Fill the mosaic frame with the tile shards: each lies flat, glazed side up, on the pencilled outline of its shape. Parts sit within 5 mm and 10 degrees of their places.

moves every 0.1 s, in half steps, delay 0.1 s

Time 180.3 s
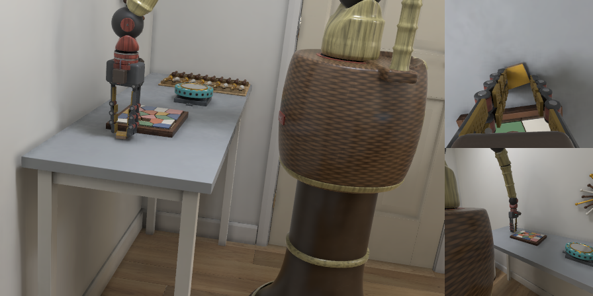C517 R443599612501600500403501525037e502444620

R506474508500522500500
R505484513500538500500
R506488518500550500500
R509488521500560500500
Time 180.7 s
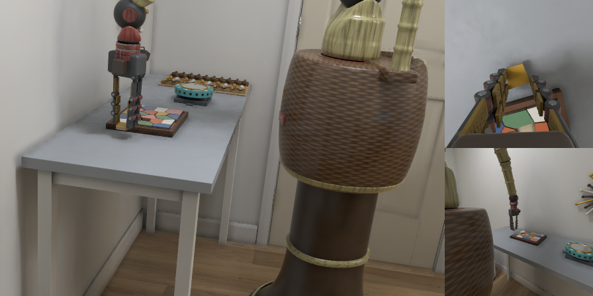C517 R444594614500600501410500544036e504440621

R510484523500566500500
R509480521500568500500
R509480521500568500500
R510484523500568500500
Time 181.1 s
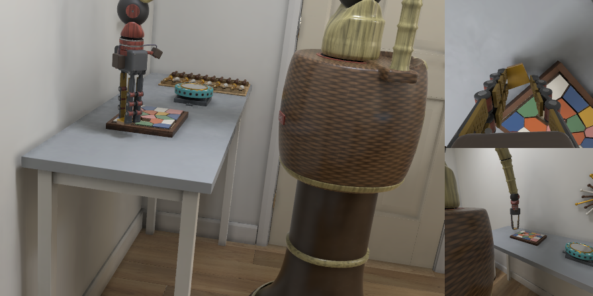C517 R445592618501600501440500580036e506437624

R508490524500568500500
R508494524500568500500
R509496521500568500500
R509496521500568500500
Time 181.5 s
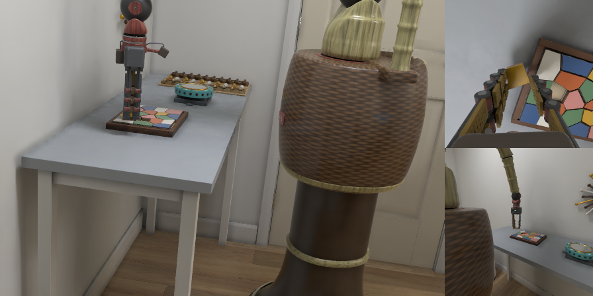C517 R447590623501600501486499599036e507435626

R510496523500568500500
R510496523500568500500
R509496521500568500500
R509496521500568500500
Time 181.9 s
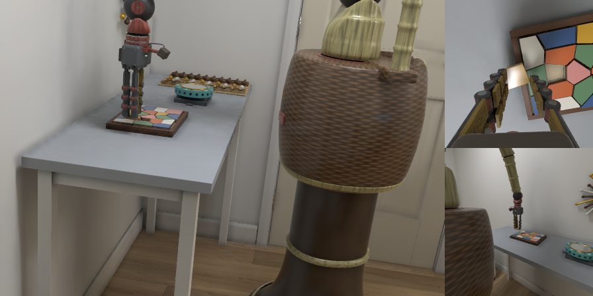C517 R448590627501600501534499594036e507434629

R510498523500568500500
R512498521500568500500
R512498521500568500500
R510498520500568500500
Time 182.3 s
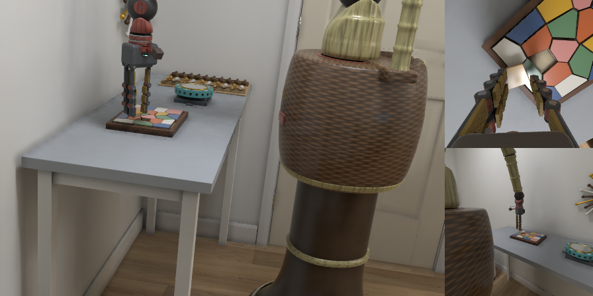C517 R450590631501600500575499566036e508434632

R509502521500568500500
R509504521500568500500
R510504523500568500500
R509502521501568502500
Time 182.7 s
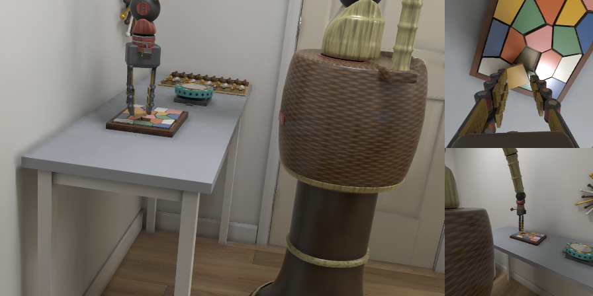C517 R452591635502600500597498523036e508434634

R509502521501568502500
R508502519500564500500
R509504518500556500500
R507504512500540500500
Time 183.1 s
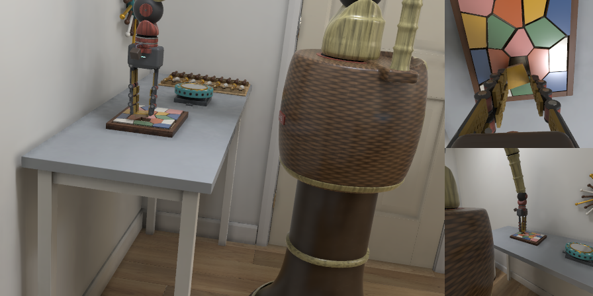C517 R453592640501600500597499476036e508434637

R506506508500526500500
R502502503500514500500
hold
hold
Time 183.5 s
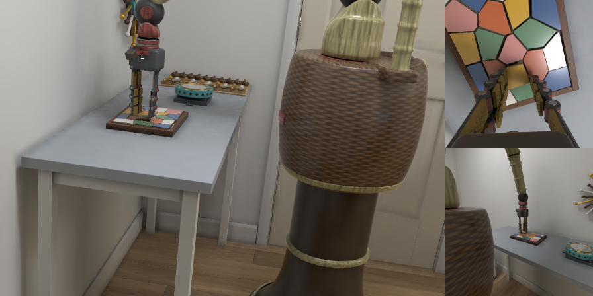C517 R453594641501600499591498459036e508435638

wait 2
R501498502
R501502502500498503500
R501506502
R503510500
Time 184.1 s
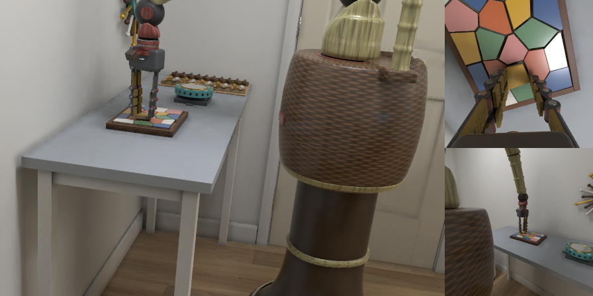C517 R453595641500600499592499460036e508435638

R503510500
R503508500500500500506
R500502500
hold
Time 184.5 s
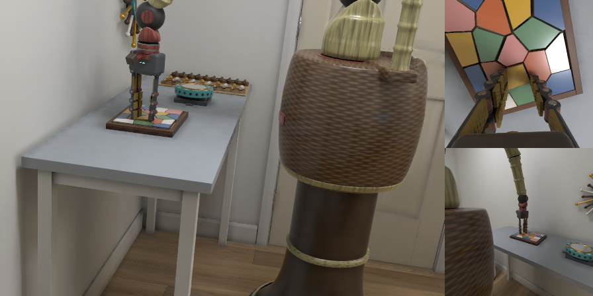C517 R454597641501600499592499460036e507437638

hold
hold
R503498500
R503496500
R503490500
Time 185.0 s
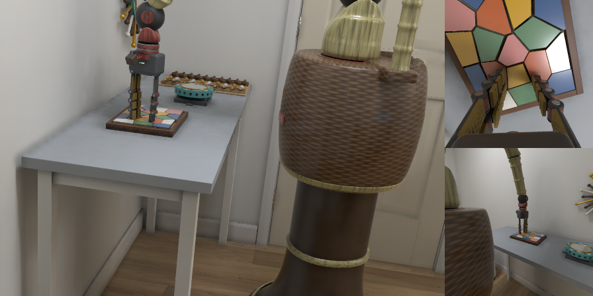C517 R453597641500600499592499460043e507437638

R501482502500500500540
R505478503500490500540
R508476507500478500540
R513472510500462500540
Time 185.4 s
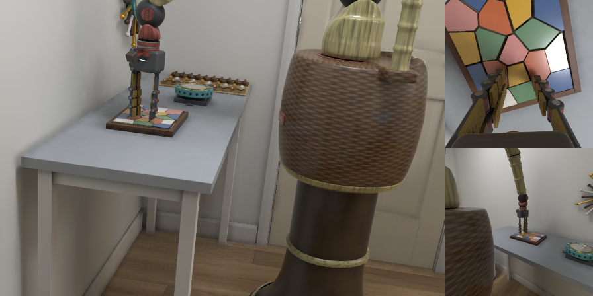C517 R454595641500600499593499462043e508435639

R518468514500448500540
R521464517500438500540
R524462517502434499540
R522458518502432499540
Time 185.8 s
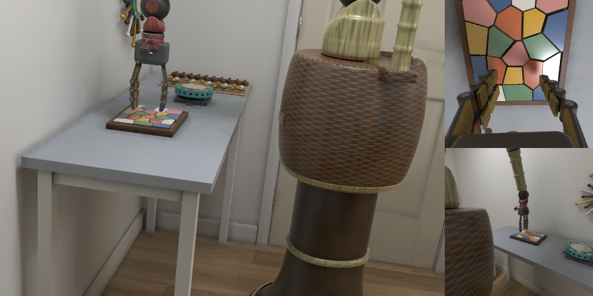C517 R457589644500600499600500496071e512430640

R522456518500430500540
R522456518500430500540
R522456518500430500535
R522456518502430499500
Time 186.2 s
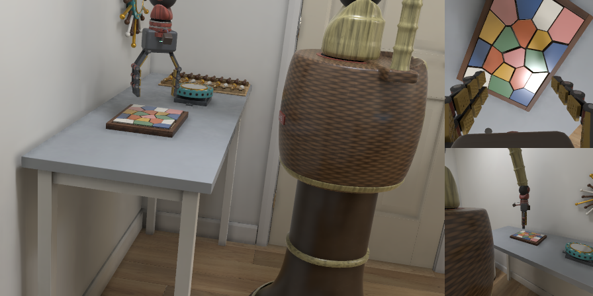C517 R461581648500600500589500545106e518423642

R523458520502432499500
R522462518502432499500
R524464517500432500500
R522468516499436498500
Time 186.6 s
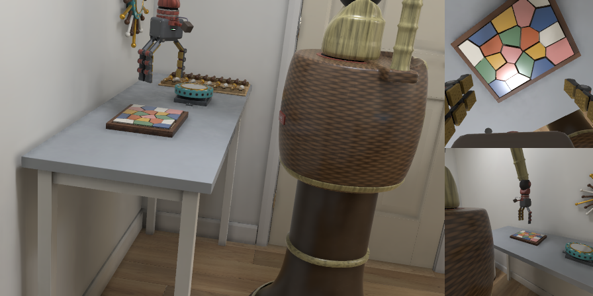C517 R465572652500600500557500583132e524417643

R520472515502444499500
R514478512502458499500
R508484507500474500500
R504490502500488500500
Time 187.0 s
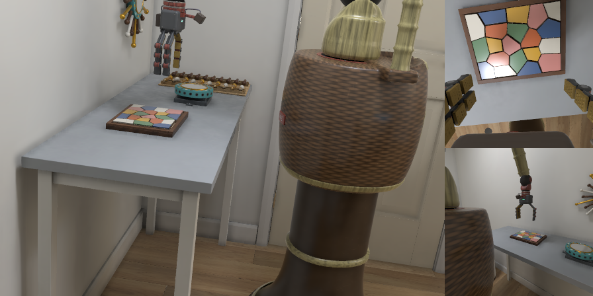C517 R469567655500600500519500598132e529412644

R503494500
hold
hold
hold
hold
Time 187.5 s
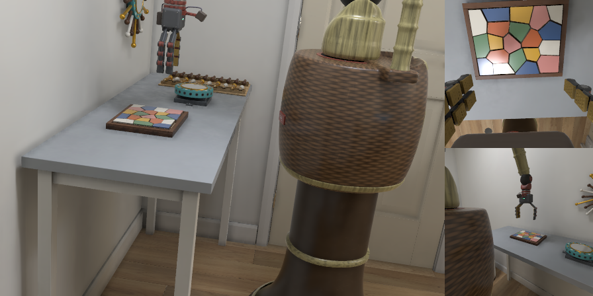C517 R469566655501600500514500599132e530412644

hold
R503498498
hold
hold
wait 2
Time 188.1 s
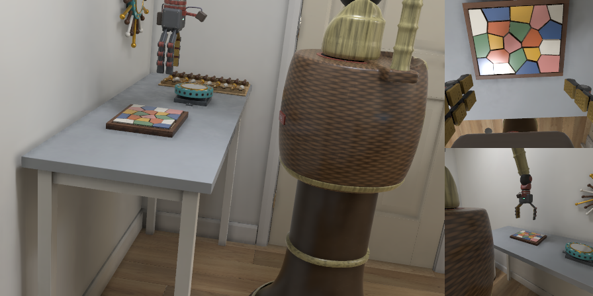C517 R469566655501600500514500599132e530412644

hold
hold
hold
hold
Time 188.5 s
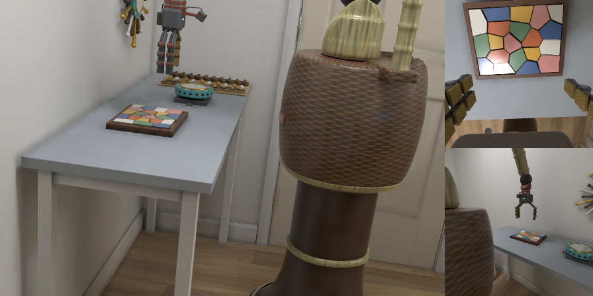C517 R469566655501600500514500599132e530412644

hold
hold
hold
hold
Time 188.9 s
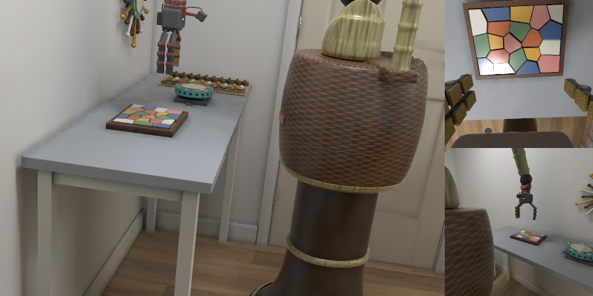C517 R469566655501600500514500599132e530412644

done
